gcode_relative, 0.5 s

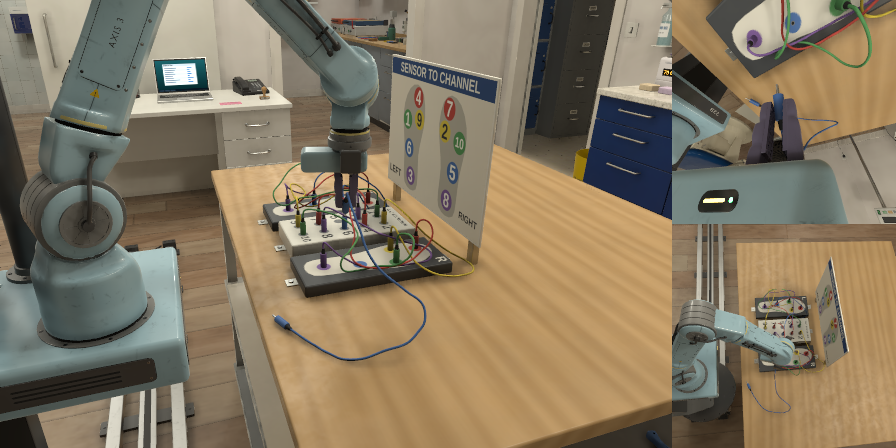R 472 -3 174, 0 0 -100, 96 -29 0, 10. Base. Camera 204 -741 480, 29 87 -41, 95 -32 0

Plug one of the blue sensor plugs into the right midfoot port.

G91 G1 X38.1 Y32.8 Z-24.0 A-15.4 B4.9 C-12.1 S0.4
